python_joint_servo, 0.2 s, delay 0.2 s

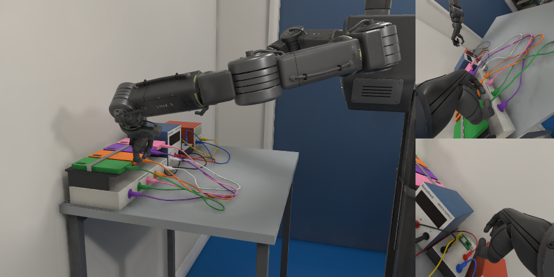R joints 98 49 -127 100 0 -34 105, 640 -219 990, 46 5 -89, 87 21 46, 6, tips 15 26 90, 15 53 92, 5 37 62, -8 34 56, -18 33 50. L joints 76 44 -87 54 128 -65 -99, 615 279 950, 21 -6 -98, 1 100 -6, 6, tips 16 -26 90, 15 -53 92, 5 -37 57, -8 -36 50, -19 -34 45. Torso joints 783. Base. Camera 178 1184 1255, 27 -93 -24, -96 -28 1
right.servo_j([1.712, 0.861, -2.215, 1.742, 0.008, -0.591, 1.833])
right.gripper.move(0.006)
right.move_thumb(0.015, 0.026, 0.090)
right.move_index(0.015, 0.053, 0.092)
right.move_middle(0.005, 0.037, 0.062)
right.move_ring(-0.008, 0.034, 0.056)
right.move_little(-0.018, 0.033, 0.050)
left.servo_j([1.318, 0.776, -1.522, 0.941, 2.238, -1.137, -1.725])
left.gripper.move(0.006)
left.move_thumb(0.016, -0.026, 0.090)
left.move_index(0.015, -0.053, 0.092)
left.move_middle(0.005, -0.037, 0.057)
left.move_ring(-0.008, -0.036, 0.050)
left.move_little(-0.019, -0.034, 0.045)
torso.move(0.783)
base.move(0.000, 0.000, 0.000)

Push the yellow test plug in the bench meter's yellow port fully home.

right.servo_j([1.640, 0.824, -2.112, 1.704, 0.439, -0.961, 1.804])
right.gripper.move(0.007)
right.move_thumb(0.014, 0.025, 0.090)
right.move_index(0.014, 0.053, 0.091)
right.move_ring(-0.008, 0.033, 0.055)
left.servo_j([1.421, 1.029, -1.520, 1.254, 2.223, -1.188, -1.597])
left.gripper.move(0.015)
left.move_thumb(0.014, -0.018, 0.090)
left.move_index(0.014, -0.061, 0.092)
left.move_middle(0.005, -0.037, 0.062)
left.move_ring(-0.008, -0.034, 0.055)
left.move_little(-0.018, -0.033, 0.048)
